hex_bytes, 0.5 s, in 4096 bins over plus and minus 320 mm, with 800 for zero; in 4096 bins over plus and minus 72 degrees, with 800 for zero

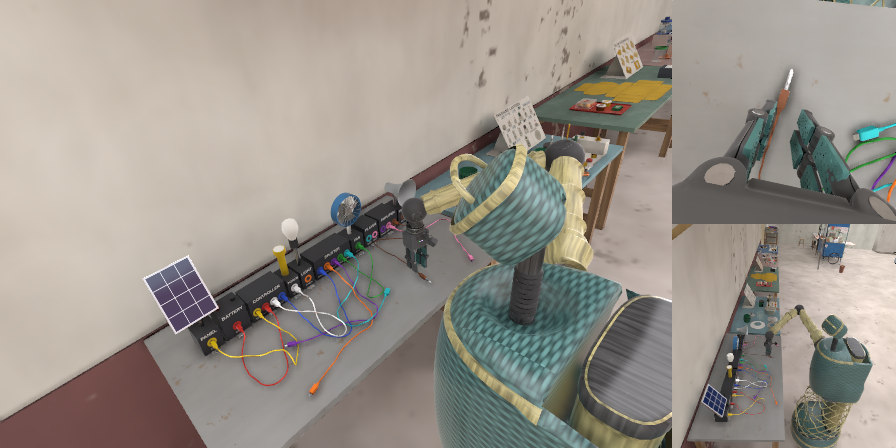R 174 914 1135, 1 100 1, -87 1 -50, 30. Base. Camera 976, -7 52 85, 99 14 0

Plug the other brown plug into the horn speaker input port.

7F97DA8EB80080180EBAA800800800
